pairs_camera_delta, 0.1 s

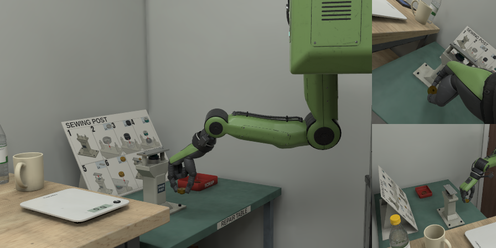R -11 187 1413, 1 99 14, -89 -5 46, 10, tips 15 30 124, 16 66 125, 7 44 64, -10 42 57. Base. Camera 1265, -2 -99 -14

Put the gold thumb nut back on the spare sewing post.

position x=+1 y=-51 z=+10 rotation rx=+0.1 ry=+5.9 rz=+0.9 grip=-10 thumb thumb_x=+1 thumb_y=+12 thumb_z=-3 index index_x=+1 index_y=-12 index_z=-4 middle middle_x=+0 middle_y=+1 middle_z=-2 ring ring_x=+0 ring_y=+1 ring_z=-1
